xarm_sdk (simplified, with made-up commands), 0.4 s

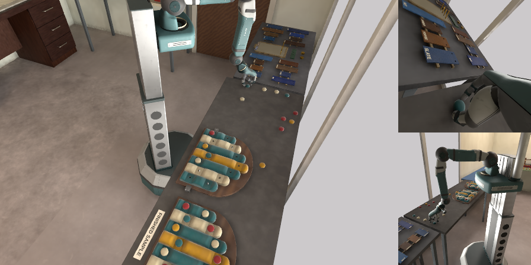R 513 -26 17, 0 0 -100, 100 -9 0, 16, tips 15 25 124, 15 69 126, 7 44 74. Base. Camera -189 -1177 997, 21 64 -74, 96 -29 2
arm.set_servo_cartesian([512.5, -25.7, 17.1, -179.7, 0.0, 84.8])
arm.set_gripper_position(143)
arm.move_thumb(15.4, 24.9, 124.3)
arm.move_index(15.4, 68.6, 125.5)
arm.move_middle(6.5, 43.6, 74.2)
base.move(0.0, 0.0, 0.0)

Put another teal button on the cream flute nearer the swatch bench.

arm.set_servo_cartesian([512.5, -26.5, 12.9, -180.0, 0.0, 84.8])
arm.set_gripper_position(94)
arm.move_thumb(15.4, 27.6, 123.9)
arm.move_index(15.4, 62.6, 125.5)
arm.move_middle(6.5, 43.3, 74.1)
